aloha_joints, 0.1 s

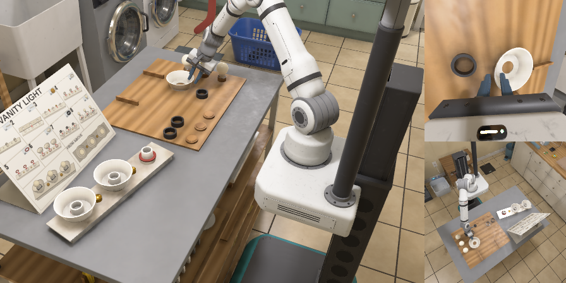R joints 34 42 100 35 23 -155, 606 -307 60, 38 1 -92, 92 1 38, 20. Torso joints 552. Base. Camera -62 1081 1015, 29 -71 -64, -92 -40 2
[0.590, 0.732, 1.746, 0.602, 0.397, -2.703, 0.19, 0.552, 0.000, 0.000, 0.000]

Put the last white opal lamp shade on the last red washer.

[0.585, 0.765, 1.728, 0.623, 0.382, -2.720, 0.18, 0.552, 0.000, 0.000, 0.000]
